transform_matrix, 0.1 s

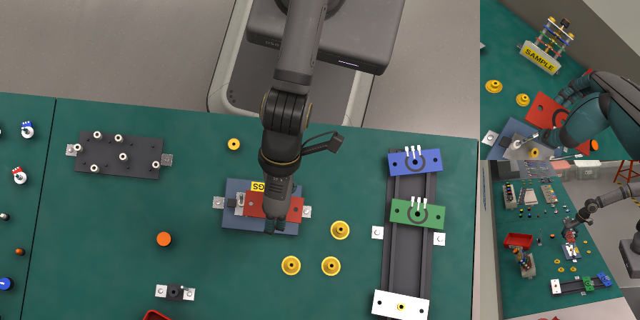R 520 60 140, 2 12 -99, 100 -2 1, 39, tips 12 12 104, 18 63 105, 3 65 105. Base. Camera 703 50 1344, -20 -6 -98, -27 96 -1
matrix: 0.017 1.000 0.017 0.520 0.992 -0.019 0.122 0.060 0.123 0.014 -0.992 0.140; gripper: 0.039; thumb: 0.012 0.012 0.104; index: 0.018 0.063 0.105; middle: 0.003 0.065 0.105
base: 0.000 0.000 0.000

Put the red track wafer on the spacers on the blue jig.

matrix: 0.017 1.000 0.017 0.517 0.992 -0.019 0.122 0.056 0.122 0.014 -0.992 0.138; gripper: 0.025; thumb: 0.012 0.023 0.102; index: 0.017 0.057 0.104; middle: 0.003 0.060 0.104
